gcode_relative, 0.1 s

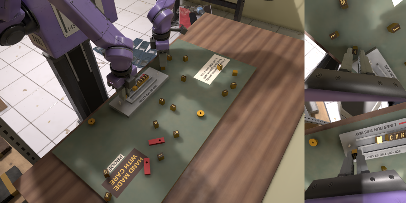R 400 -94 82, -14 -1 -99, 1 100 -1, 13. L 381 153 55, 0 0 -100, 69 -73 0, 19. Camera 871 -423 687, -46 46 -76, 76 64 -8

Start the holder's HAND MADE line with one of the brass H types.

T1 G91 G1 X0.3 Y1.5 Z-0.2 A0.0 B0.0 C0.0 S5.9
